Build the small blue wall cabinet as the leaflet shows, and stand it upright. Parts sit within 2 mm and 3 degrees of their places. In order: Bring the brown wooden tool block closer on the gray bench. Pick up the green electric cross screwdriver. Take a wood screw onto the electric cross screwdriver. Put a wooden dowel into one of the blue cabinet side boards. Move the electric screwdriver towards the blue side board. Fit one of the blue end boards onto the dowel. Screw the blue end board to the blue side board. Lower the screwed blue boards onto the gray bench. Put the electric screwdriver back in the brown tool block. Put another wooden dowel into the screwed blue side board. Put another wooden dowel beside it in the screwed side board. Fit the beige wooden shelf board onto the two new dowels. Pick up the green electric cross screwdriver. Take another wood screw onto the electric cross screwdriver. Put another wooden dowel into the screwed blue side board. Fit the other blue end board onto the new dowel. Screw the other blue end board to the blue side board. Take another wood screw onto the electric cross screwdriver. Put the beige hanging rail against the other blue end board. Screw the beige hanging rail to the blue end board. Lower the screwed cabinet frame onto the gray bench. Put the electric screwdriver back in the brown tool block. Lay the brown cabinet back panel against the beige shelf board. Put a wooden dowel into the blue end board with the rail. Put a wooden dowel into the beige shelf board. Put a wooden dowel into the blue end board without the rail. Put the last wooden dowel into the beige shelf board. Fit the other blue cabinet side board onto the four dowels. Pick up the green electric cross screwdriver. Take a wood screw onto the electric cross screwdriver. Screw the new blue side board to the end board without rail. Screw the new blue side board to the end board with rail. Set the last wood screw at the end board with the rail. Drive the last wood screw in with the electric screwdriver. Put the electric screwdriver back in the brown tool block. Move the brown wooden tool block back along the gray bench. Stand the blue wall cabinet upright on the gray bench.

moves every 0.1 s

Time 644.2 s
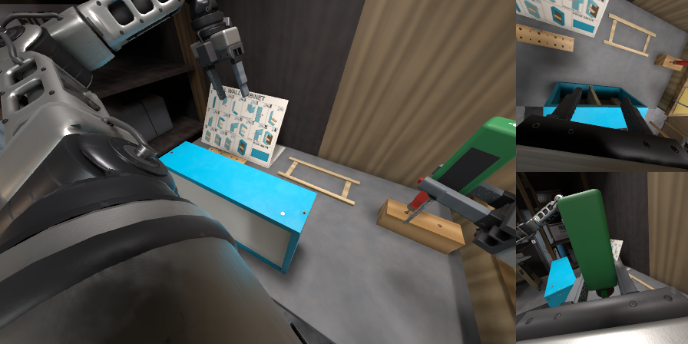C544 R570551301445500584584499555042e604566184 L483547368528596492585472455071e416519328 E550544

L489550531491466507500e505524509
L491552528492468508500e508522510
L492553524493469509500e510519511
L492553522494470511500e512519510
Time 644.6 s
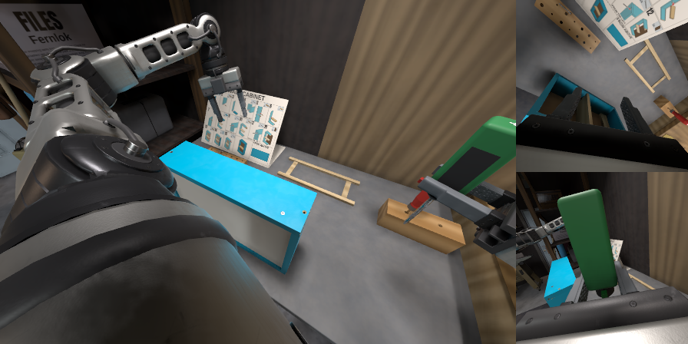C544 R570550301445500584584499555042e604566184 L479569380521597491598479504071e420528332 E550544

L492551519495472512500e513519511
L493549517497474513500e515518511
L493546516499475514500e516515511
L492542515502477515500e517509511
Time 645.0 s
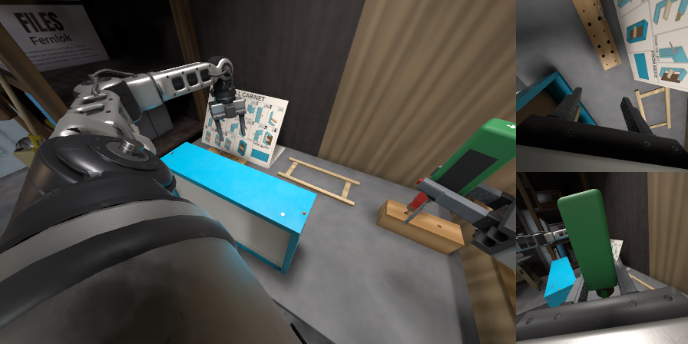C544 R570551301445500584584499555042e603567184 L476591387505599490590499543071e427536337 E550544

L492536515504479515500e517505510
L491532514505480515500e518506509
L490527515507482515500e518504509
L489522516509484515500e518503508
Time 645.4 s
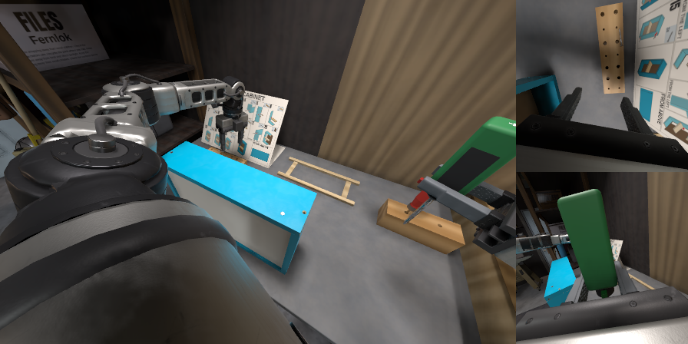C544 R570550301445500584584499555042e604566184 L472604394485599496572514568071e434538341 E550544

L489516517510486514500e517501507
L489512516510487513500e515500505
L490506517512489511500e514499506
L491503517512491510500e513498505
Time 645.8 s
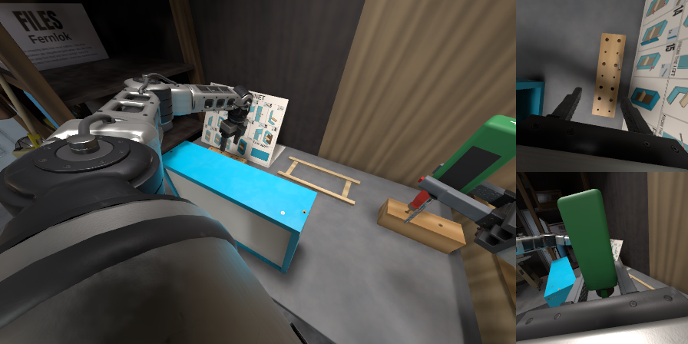C544 R570550301445500584584499555042e604566184 L468609401466594507555514583071e441538344 E550544

L491500517511492509500e513499504
L492498516511493508500e513498505
L493496514510494507500e511497504
L494495513509496506500e509497503
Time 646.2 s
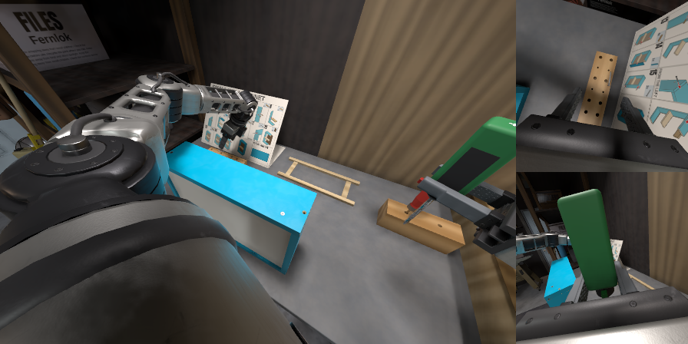C544 R570551301445500584584499555042e604566184 L464609408453587517544506590071e447537346 E550544

L496495511507497505500e508497502
L497496508506497504500
L498496506504498502500
L498498503502499501500
